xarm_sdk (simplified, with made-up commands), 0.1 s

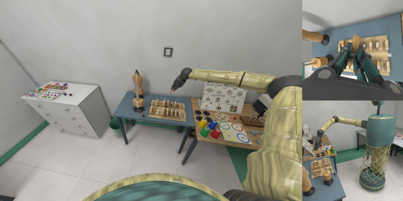R 904 -381 287, 51 11 -85, -56 -70 -43, 15. Base. Head -10 40. Camera 134 -16 817, 75 -14 -64, -18 -98 0
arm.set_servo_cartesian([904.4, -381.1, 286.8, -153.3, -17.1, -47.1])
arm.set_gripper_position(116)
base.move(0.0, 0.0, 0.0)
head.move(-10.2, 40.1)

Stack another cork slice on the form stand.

arm.set_servo_cartesian([903.5, -340.9, 307.8, -142.5, -18.8, -57.4])
arm.set_gripper_position(0)
base.move(-0.1, 0.0, 0.0)
